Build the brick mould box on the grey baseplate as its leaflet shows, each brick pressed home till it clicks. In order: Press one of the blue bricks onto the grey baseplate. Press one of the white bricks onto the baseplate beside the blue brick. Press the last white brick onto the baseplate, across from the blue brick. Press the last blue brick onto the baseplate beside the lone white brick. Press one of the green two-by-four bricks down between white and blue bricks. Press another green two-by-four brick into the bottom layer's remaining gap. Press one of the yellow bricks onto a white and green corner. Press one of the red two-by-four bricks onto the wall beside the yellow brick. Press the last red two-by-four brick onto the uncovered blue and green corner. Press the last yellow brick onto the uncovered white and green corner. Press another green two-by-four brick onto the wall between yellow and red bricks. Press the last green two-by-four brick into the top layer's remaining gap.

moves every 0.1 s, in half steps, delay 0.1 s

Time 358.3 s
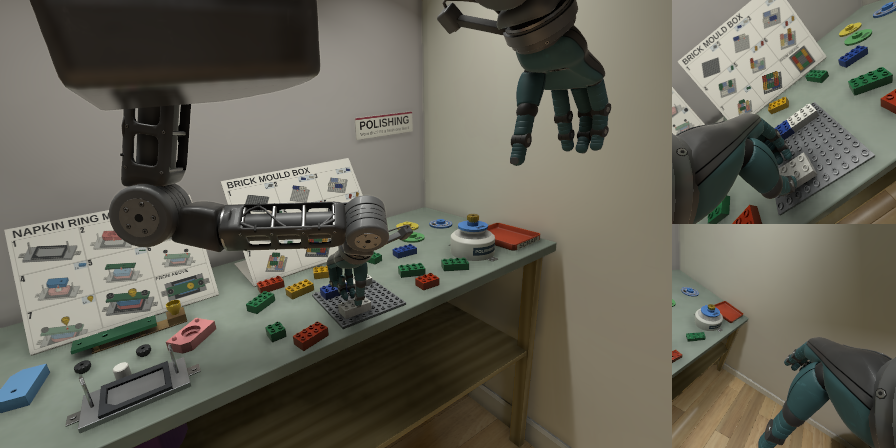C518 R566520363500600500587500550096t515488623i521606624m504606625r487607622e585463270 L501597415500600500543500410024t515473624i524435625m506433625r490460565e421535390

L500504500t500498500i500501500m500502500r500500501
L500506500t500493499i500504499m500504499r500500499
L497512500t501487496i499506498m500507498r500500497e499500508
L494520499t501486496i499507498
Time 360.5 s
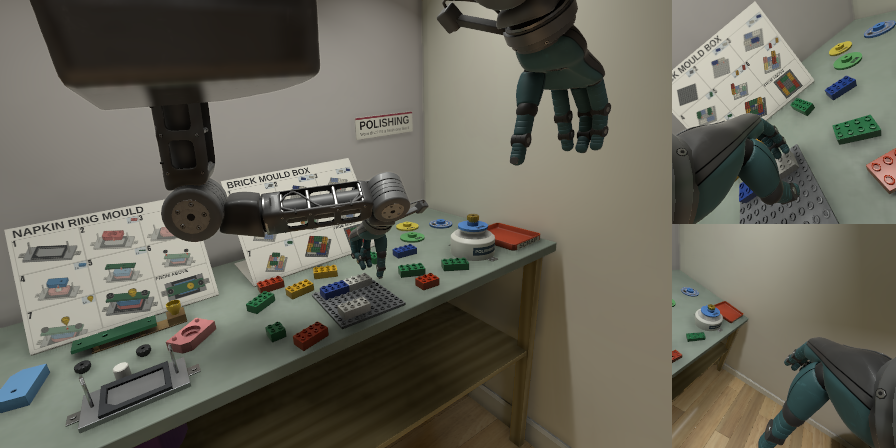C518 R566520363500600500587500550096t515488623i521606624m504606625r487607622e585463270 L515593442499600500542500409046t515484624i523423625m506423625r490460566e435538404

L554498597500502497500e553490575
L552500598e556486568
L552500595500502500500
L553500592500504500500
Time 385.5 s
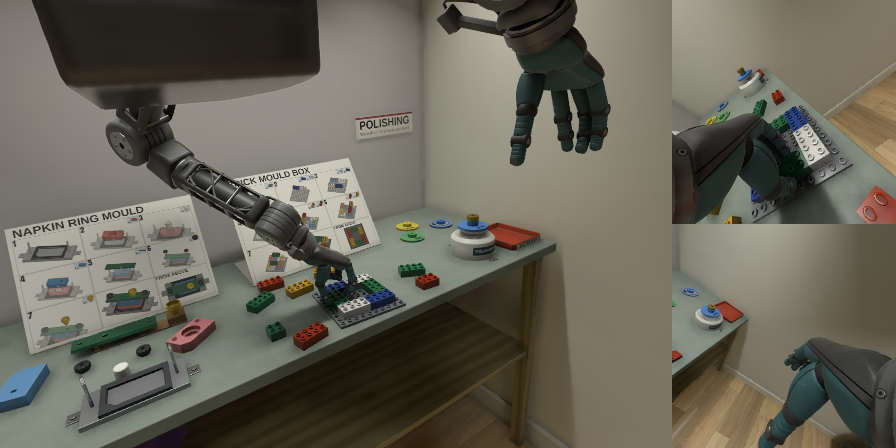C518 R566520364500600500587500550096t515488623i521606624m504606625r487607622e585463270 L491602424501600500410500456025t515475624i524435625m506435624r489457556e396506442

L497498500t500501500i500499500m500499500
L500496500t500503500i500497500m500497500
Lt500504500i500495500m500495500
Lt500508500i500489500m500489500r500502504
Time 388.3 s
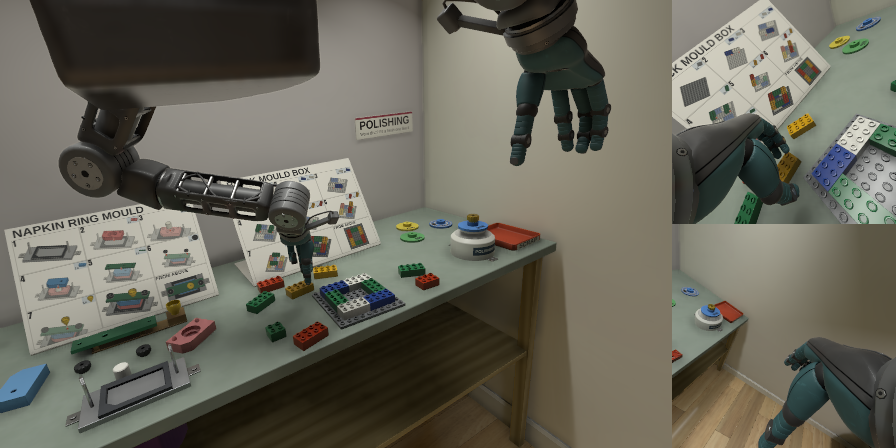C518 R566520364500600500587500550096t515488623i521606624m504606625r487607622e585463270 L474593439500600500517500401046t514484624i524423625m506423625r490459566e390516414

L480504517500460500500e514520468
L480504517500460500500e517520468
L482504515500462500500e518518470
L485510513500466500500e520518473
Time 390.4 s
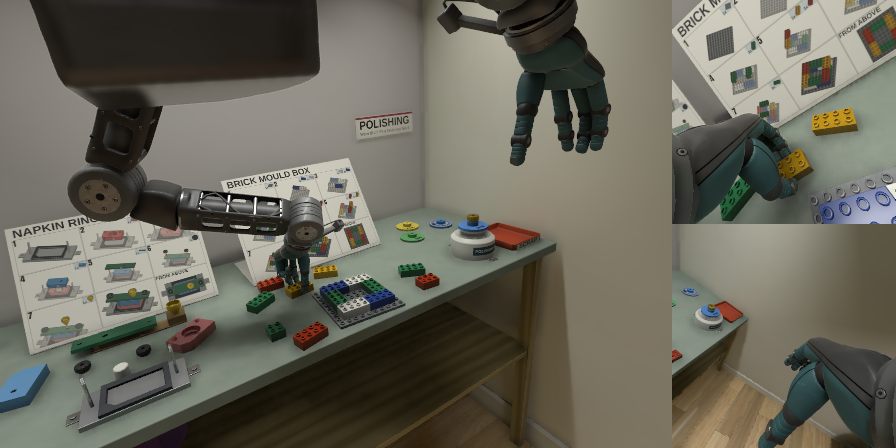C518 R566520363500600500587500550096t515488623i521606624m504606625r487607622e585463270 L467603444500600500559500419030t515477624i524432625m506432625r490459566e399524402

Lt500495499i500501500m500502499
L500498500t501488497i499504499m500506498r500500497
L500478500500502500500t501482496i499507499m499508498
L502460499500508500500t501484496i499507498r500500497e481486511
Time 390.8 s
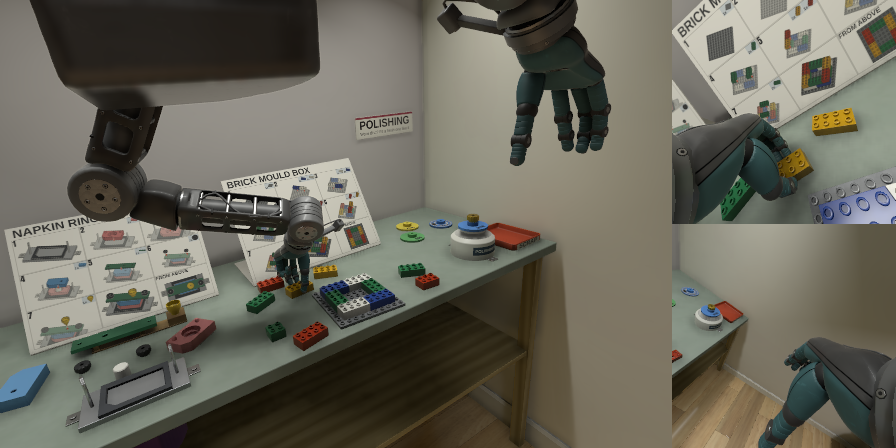C518 R566520363500600500587500550096t515488623i521606624m504606625r487607622e585463270 L467602444500600500559500419028t516475624i523432625m507432625r490459564e399524402

L502458496500520500500i499508498m499508497r500500497e472478522
L507466493500532500500i499509498m500509497
L512472486500538500500r500500497
L517476483500538500500r500499497
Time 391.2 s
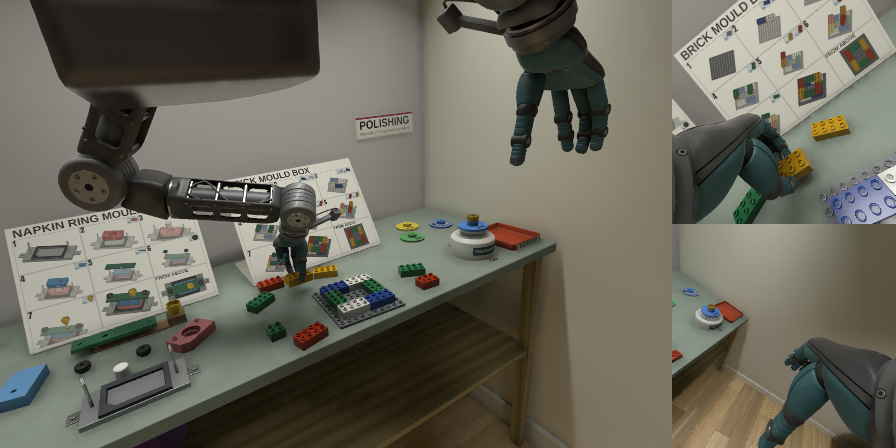C518 R566520363500600500587500550096t515488623i521606624m504606625r487607622e585463270 L468594443500600500544500410027t515474624i523433625m506433625r490459561e394520405

L518482480500538500500
L521486481500538500500r500499497
L521490478500538500500e488480535
L523492477500538500500e490480539
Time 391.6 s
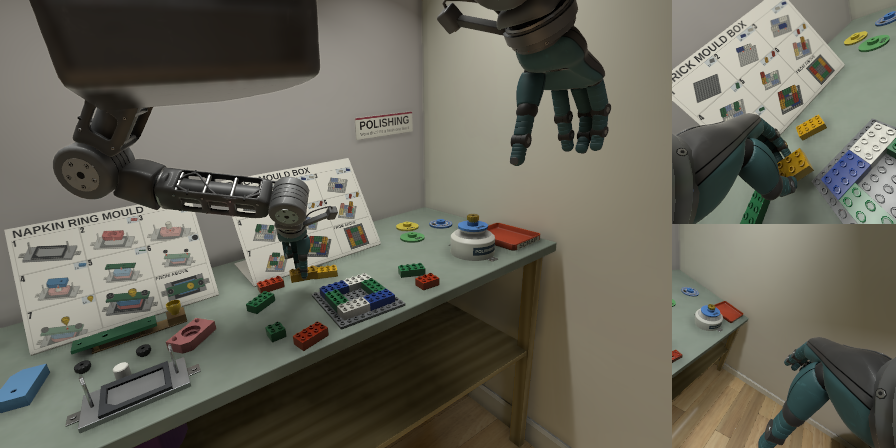C518 R566520363500600500587500550096t515488623i521606624m504606625r487607622e585463270 L472590439500600500518500402027t515475624i523433625m506433625r490458557e390516411

L524492478499538498500r500499499
L524494478499538498500
L523494477500538500500
L523494477500538500500
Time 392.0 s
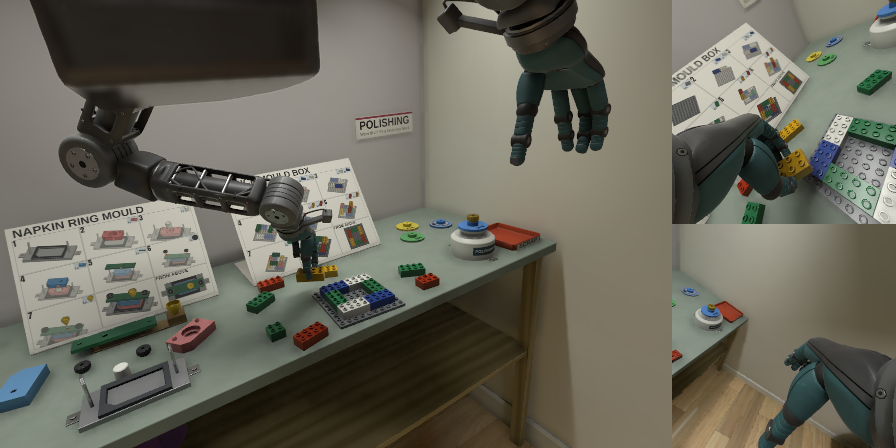C518 R566520363500600500587500550096t515488623i521606624m504606625r487607622e585463270 L477589434500600500490500400027t515475624i523433625m506433625r490457556e388512418

L523496477500538500500
L523498477500538500500
L523498477500538500500e506488540
L524498478498538501500
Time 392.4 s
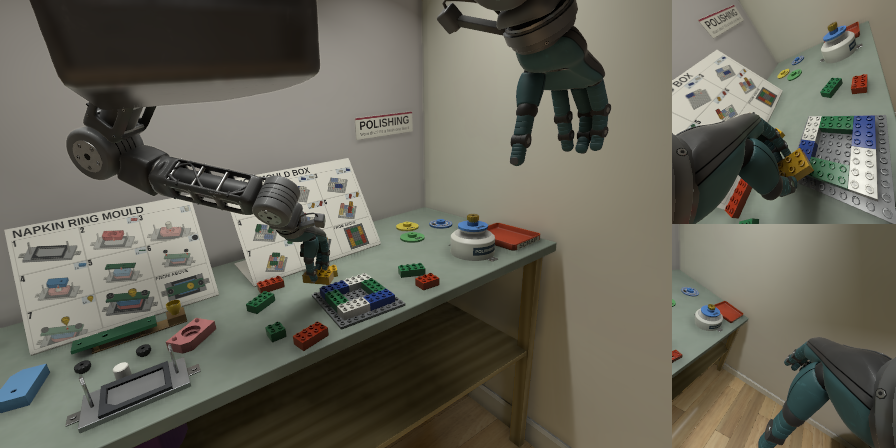C518 R566520363500600500587500550096t515488623i521606624m504606625r487607622e585463270 L482588429500600501464501407027t515475624i523433625m506433625r490457556e388509424

L522498479498538501500
L523498477499538498500
L522500475499538498500
L523502477500538500500
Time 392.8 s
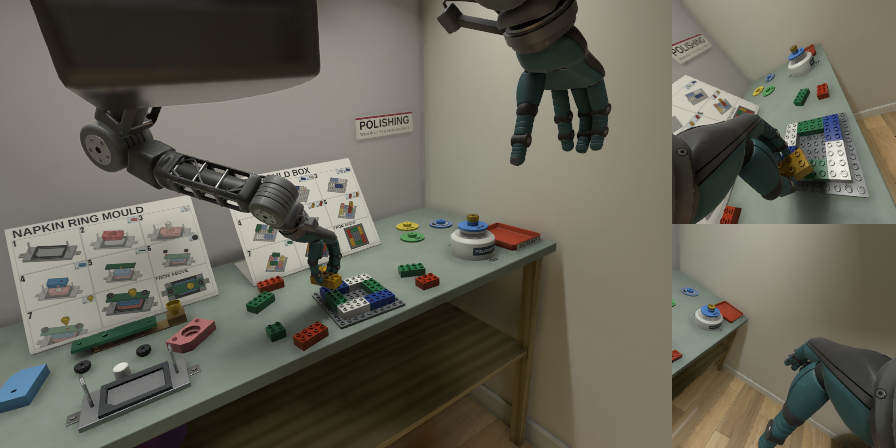C518 R566520363500600500587500550096t515488623i521606624m504606625r487607622e585463270 L486588424500600500439500421027t515475624i523433625m506433625r490457556e390507432

L524502478500538500500
L523502477500538500500
L524502478499538498500
L521506478497536500500
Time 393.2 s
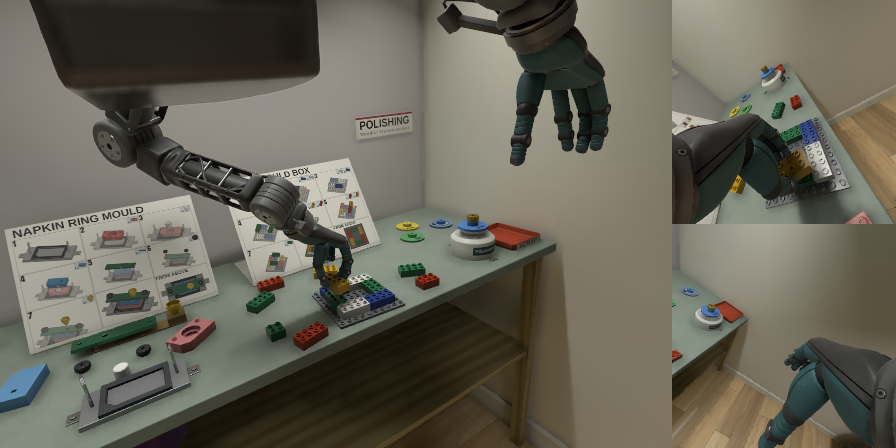C518 R566520363500600500587500550096t515488623i521606624m504606625r487607622e585463270 L491588420500600501420500440027t515475624i523433625m506433625r490457556e392506438

L518514485500530500500
L512518489500522500500
L505514494500512500500t500485496
hold
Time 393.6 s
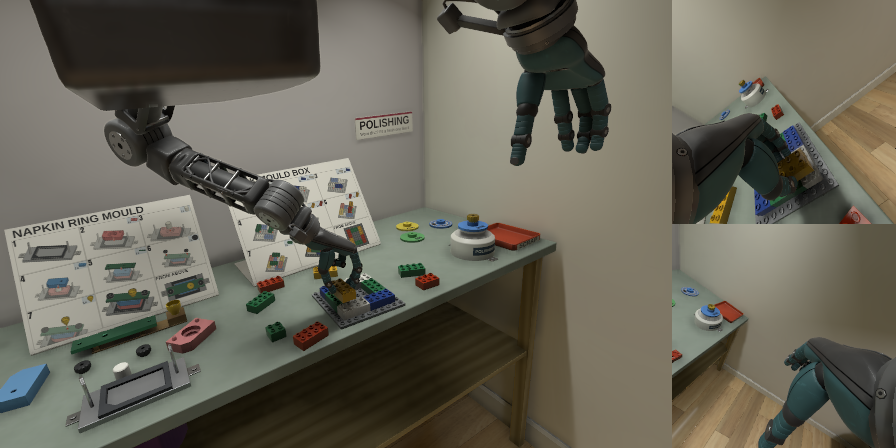C518 R566520363500600500587500550096t515488623i521606624m504606625r487607622e585463270 L495591416500600500410500457027t515475624i523433625m506433625r490457556e396506441

hold
L500500500
L500502500
L500508500
L500514500500498500500e504504499
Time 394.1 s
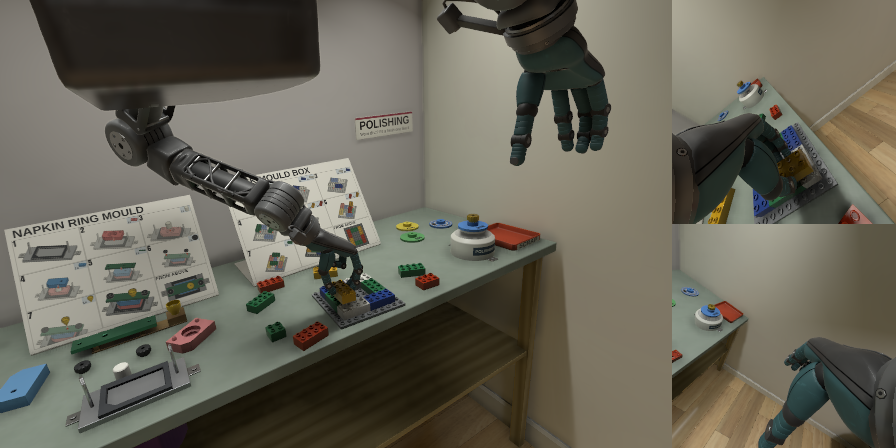C518 R566520363500600500587500550096t515488623i521606624m504606625r487607622e585463270 L495592416500600500409500458027t515475624i523433625m506433625r490457556e396506442

L500516500
L500514500
L500512500
L500510500
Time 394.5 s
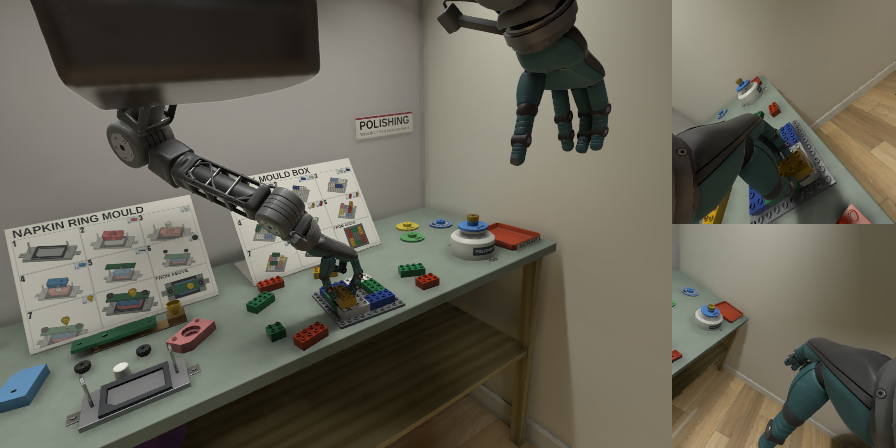C518 R566520363500600500587500550096t515488623i521606624m504606625r487607622e585463270 L494595416500600500410500457027t515475624i523433625m506433625r490457556e397507441

hold
hold
L497510500t501481495i499509497m500509497
L494518499t503471490i499514495m499514494
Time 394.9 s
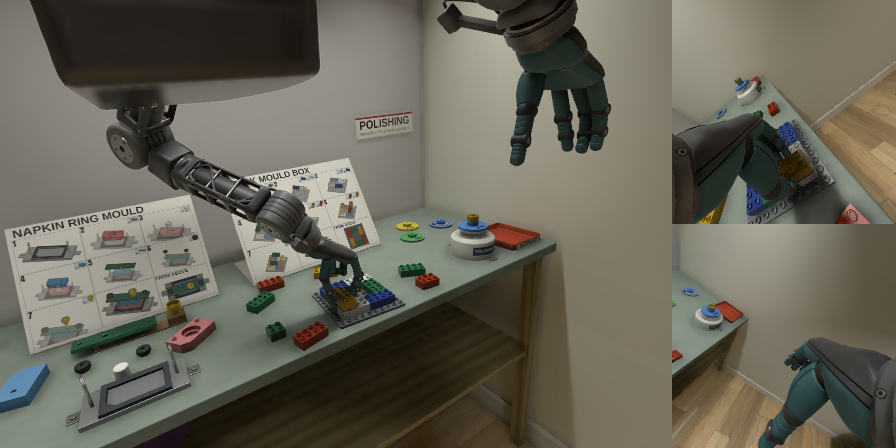C518 R566520363500600500587500550096t515488623i521606624m504606625r487607622e585463270 L495596416500600500410500457027t515475624i523433625m506433625r490457556e397508440

L492526499t503469489i499514495m499514494
L490532500i499514496m499514495
L490528500t504469489i498514496
hold
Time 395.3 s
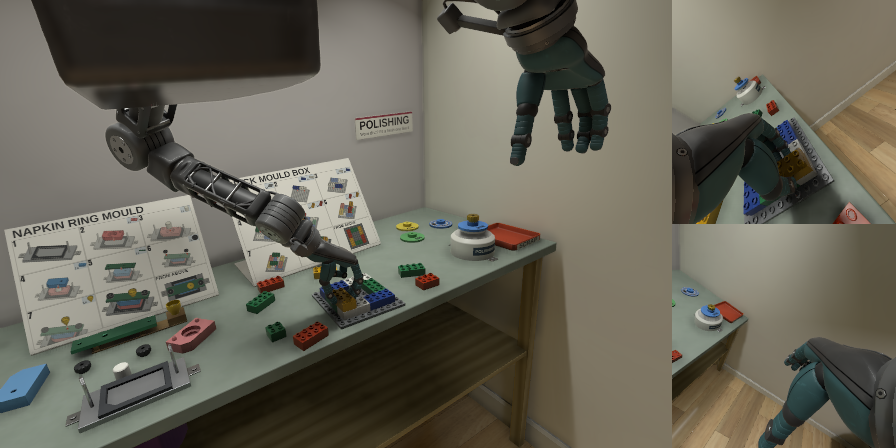C518 R566520364500600500587500550096t515488623i521606624m504606625r487607622e585463270 L495597416501600500410501457025t515475624i524434624m506434624r490457556e397508439

hold
L494510499t503476492i499511497m500511496
L497498500t501492498i500504499m500504499
L500496500t500501500i500499500m500499500
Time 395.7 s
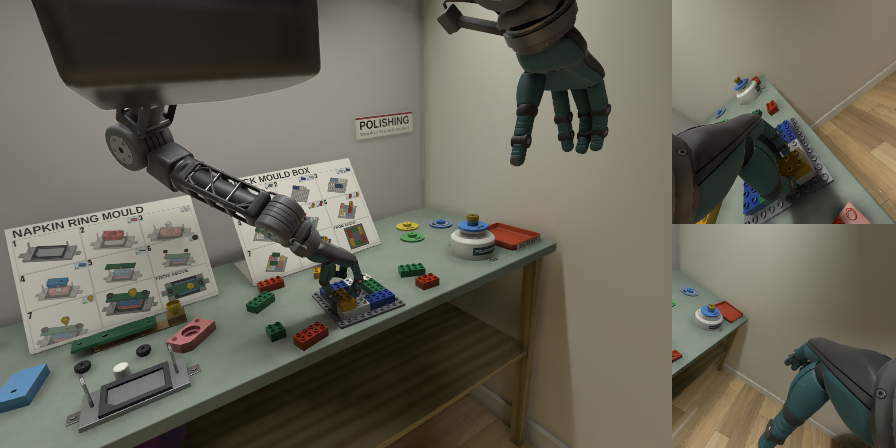C518 R566520364500600500587500550096t515488623i521606624m504606625r487607622e585463270 L495597416501600500410501457026t515475624i524434625m506434624r490457556e397508439

Lt500503500i500497500m500497500
Lt500504500i500495500m500495500
Lt500508500i500490500m500490500r500502504
Li500492501m500492501r500503506
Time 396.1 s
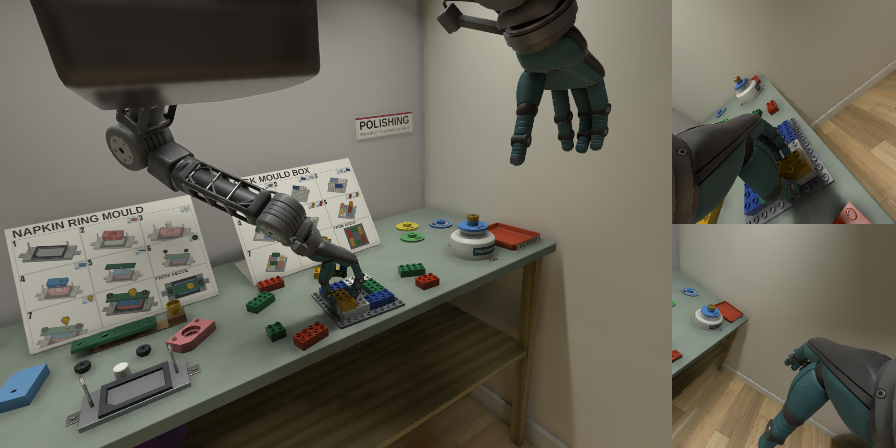C518 R566520363500600500587500550096t515488623i521606624m504606625r487607622e585463270 L494597416500600500410500457034t515479624i524430625m506430624r490457556e397508440

Lt500504501r500503507
Lt500501500r500501506
L499486498500504500500
L498468497500508500500
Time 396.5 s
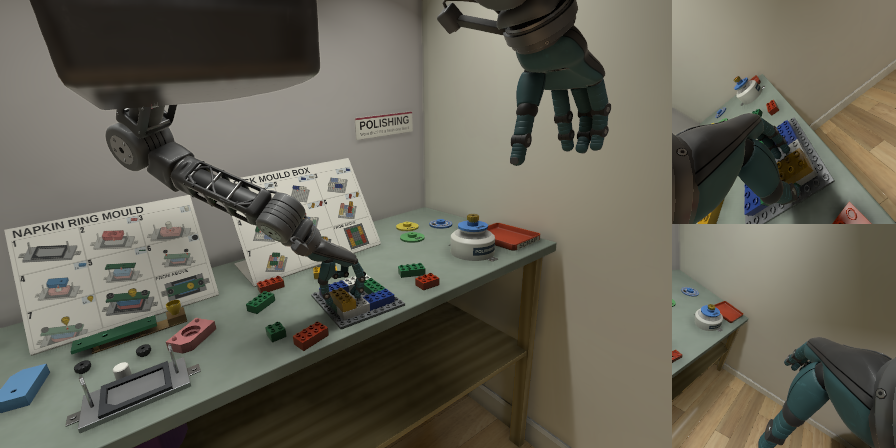C518 R566520363500600500587500550096t515488623i521606624m504606625r487607622e585463270 L494597416500600500410500457046t514484624i524423626m506423625r490460564e397508440

L493466493500520500500r500500501
L490476485500532500500
L485486479498538501500
L484492477500538500500
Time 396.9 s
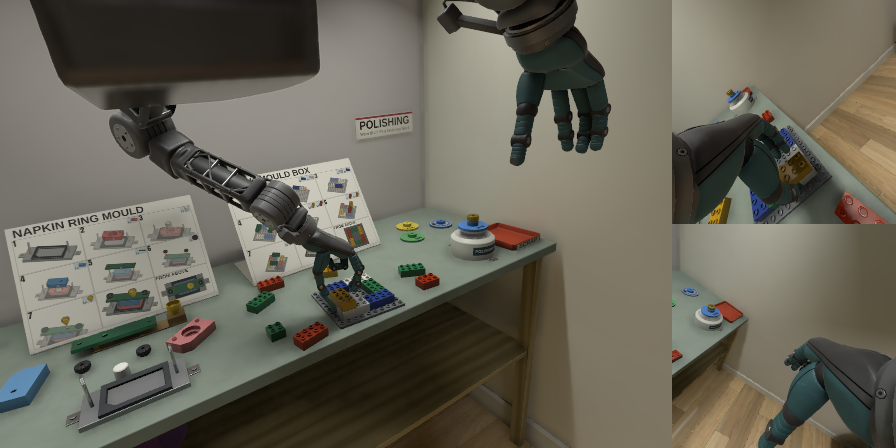C518 R566520363500600500587500550096t515488623i521606624m504606625r487607622e585463270 L493591414500600500404500473046t515484624i524423626m506423625r490460566e396503446

L480496475500538500500
L480498475500540500500
L481500477498540501500
L482500478498540501500
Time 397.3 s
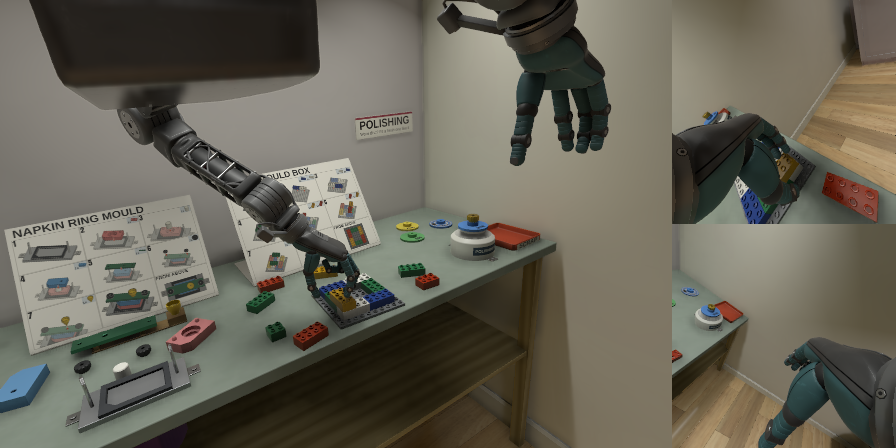C518 R566520363500600500587500550096t515488623i521606624m504606625r487607622e585463270 L489590409500600501400500501046t515484624i524423626m506423625r490460566e398496453

L483502475500538500500
L480502475499538498500
L480502475498538501500
L482502478500540500500
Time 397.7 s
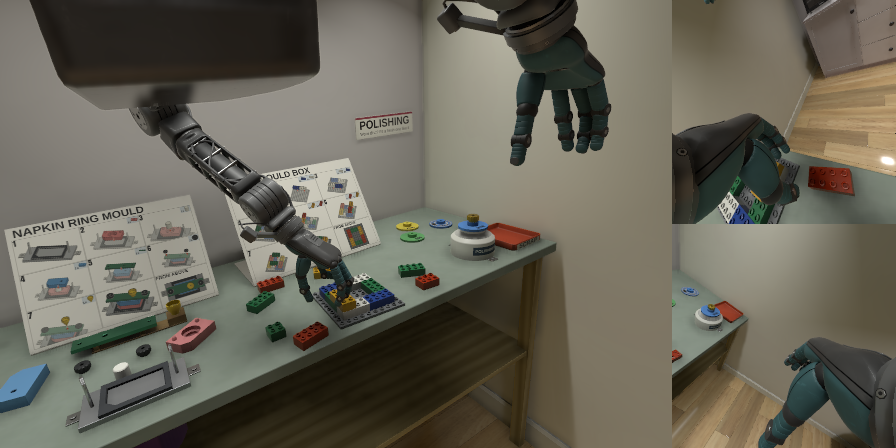C518 R566520363500600500587500550096t515488623i521606624m504606625r487607622e585463270 L485590404500600500404500529046t515484624i524423626m506423625r490460566e401492458

L484504477500540500500
L481506477498538501500
L481510477498538501500
L484514477500540500500
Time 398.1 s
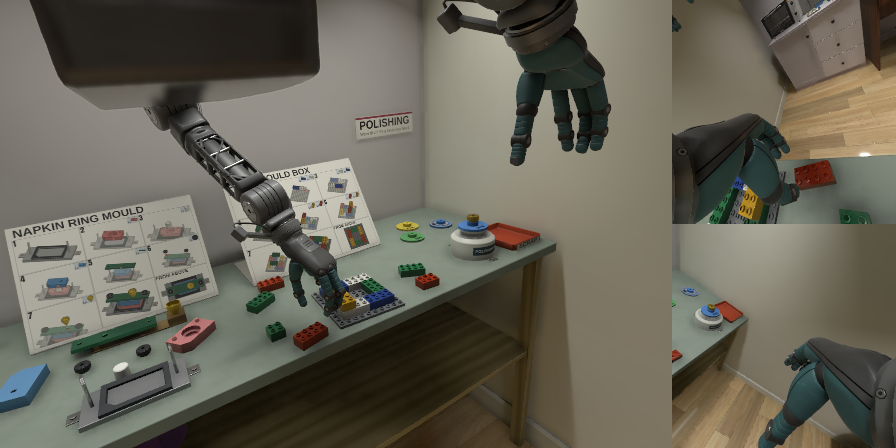C518 R566520363500600500587500550096t515488623i521606624m504606625r487607622e585463270 L481591399500600500416500555046t515484624i524423626m506423625r490460566e406490462

L488518484500536500500
L493524490500530500500
L495520496500520500500
hold
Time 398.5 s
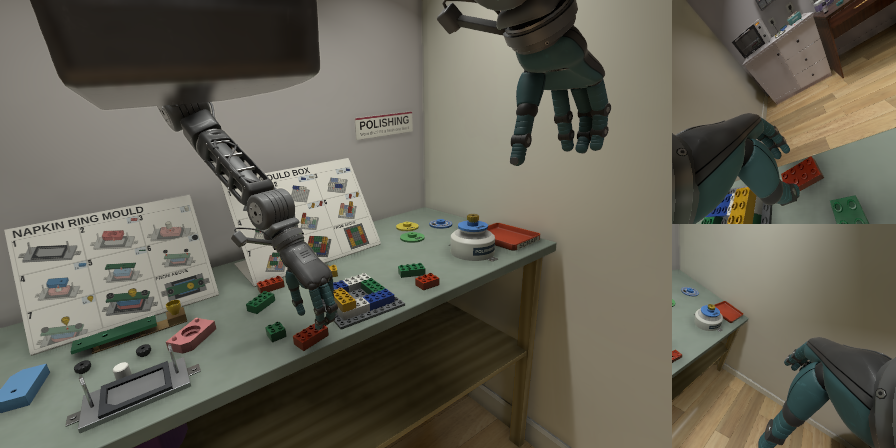C518 R566520364500600500587500550096t515488623i521606624m504606625r487607622e585463270 L479595396500600500432500573046t515484624i524423626m506423625r490460566e412491465

hold
L500500500
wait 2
L500500497
hold
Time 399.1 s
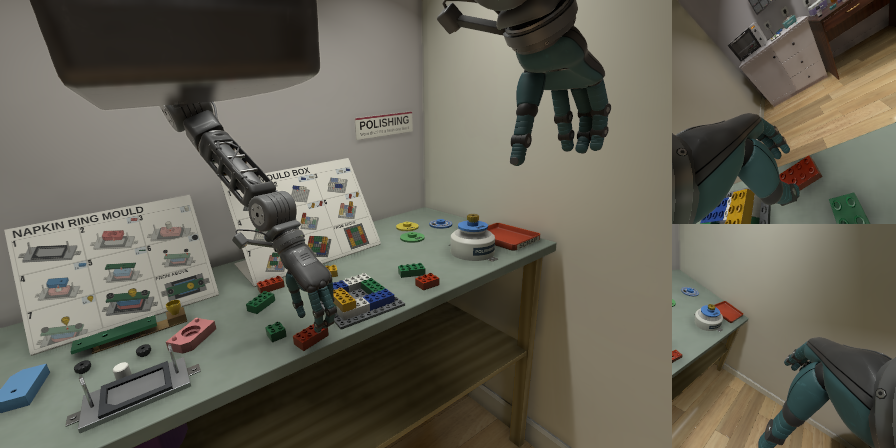C518 R566520363500600500587500550096t515488623i521606624m504606625r487607622e585463270 L478596396500600500433500574046t515484624i524423626m506423625r490460566e413492465

hold
hold
L496514501500502500500
L494526502t500495500i500506500m500505500
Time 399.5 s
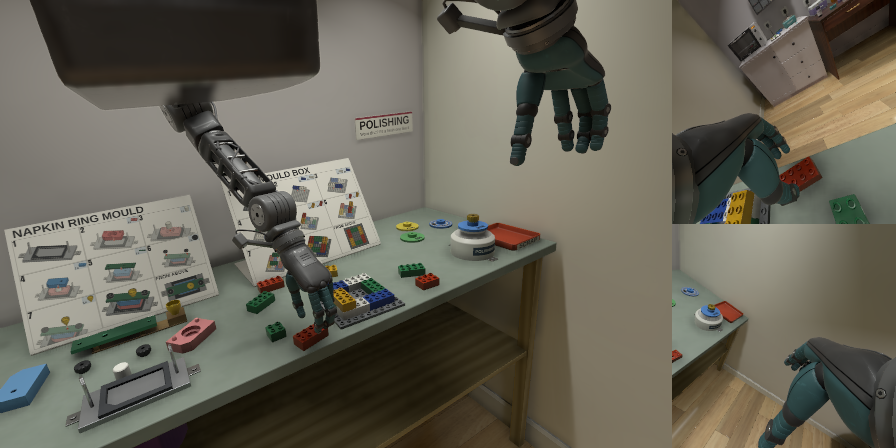C518 R566520363500600500587500550096t515488623i521606624m504606625r487607622e585463270 L479596396500600500433500575046t515484624i524423626m506423625r490460566e413492465

L496528501
L498524501i500506500m500505500
L500518500t500496500i500506500m500505500
L500512500i500506500m500505500
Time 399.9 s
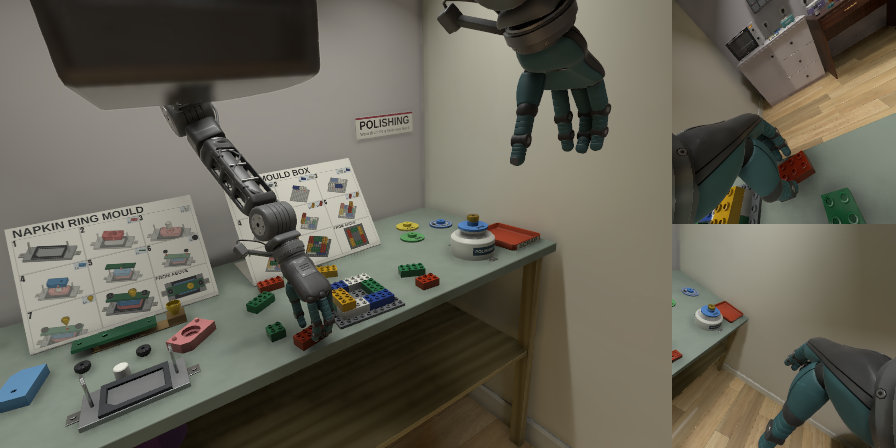C518 R566520363500600500587500550096t515488623i521606624m504606625r487607622e585463270 L478601396500600500434500575036t515479624i524429626m506428625r490460566e414495464

L500506500t500497500i500506500m500505500
L500504500t500496500i500506500m500505500
Lt500501500i500501499m500505500
Lt501498500i499503499m500501500
Lt501490498i499506498m500503498r500499499
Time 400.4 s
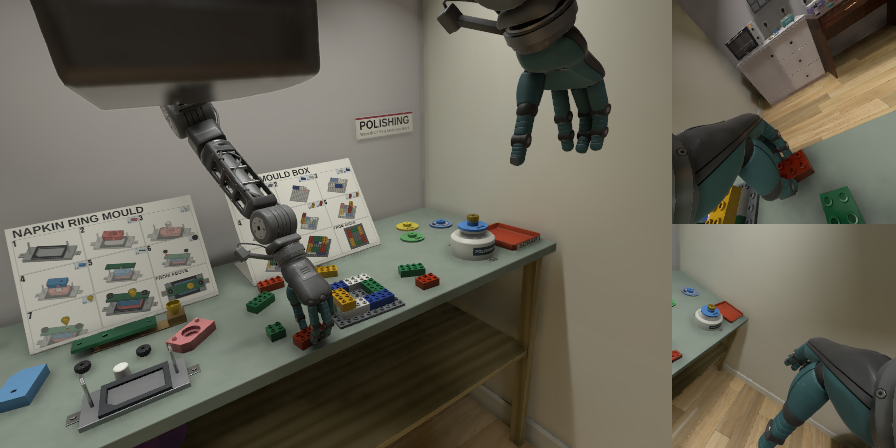C518 R566520363500600500587500550096t515488623i521606624m504606625r487607622e585463270 L478603396500600500434500575029t515478624i524435626m506434626r490460566e415496464

Lt502483496i499509498m500505497r500500497
L500498500t502481495m500507497
L500478500500498500500i499510498r500500497
L500458500500494500500t501483496i498510497r500500497
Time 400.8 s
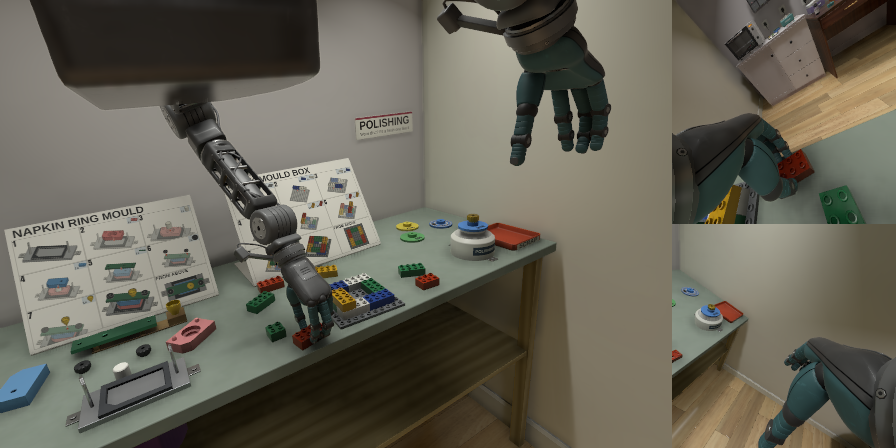C518 R566520363500600500587500550096t515488623i521606624m504606625r487607622e585463270 L478603396500600500434500575027t515477624i524435626m506435625r490460563e415496464

L501452504500482500500
L502458510500470500500r500500497
L504464519500464500500
L508468526500462500500t502483496r500499497
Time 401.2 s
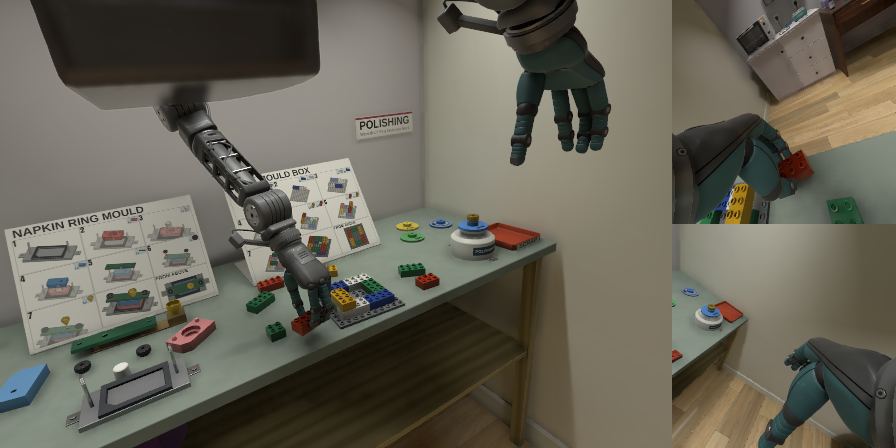C518 R566520363500600500587500550096t515488623i521606624m504606625r487607622e585463270 L478594397500600500425500566027t514476624i524435626m506434625r490460560e409491464

L511474534500462500500
L511480534499464498500
L510484539500464500500r500499499
L510488539500462500500
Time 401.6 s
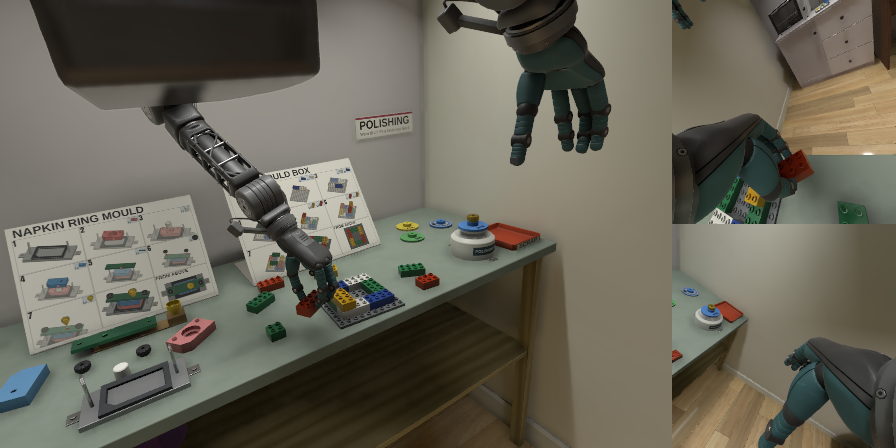C518 R566520363500600500587500550096t515488623i521606624m504606625r487607622e585463270 L480588403500600500410500544027t514476624i523435626m506434625r490459557e403486462

L513490540500462500500e490492497
L512494538500464500500r500499499
L514494541502464499500
L512496541502462499500
